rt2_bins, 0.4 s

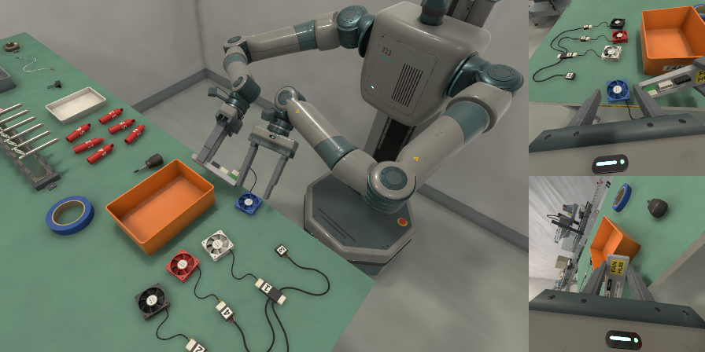R 735 -192 68, 86 30 -42, -28 -42 -86, 47. L 675 -30 48, 70 25 -67, 33 -94 0, 76. Camera 1005 404 728, -43 -50 -75, -77 63 2

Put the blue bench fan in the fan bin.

0 128 128 128 128 128 128 181 134 131 113 126 128 126 110
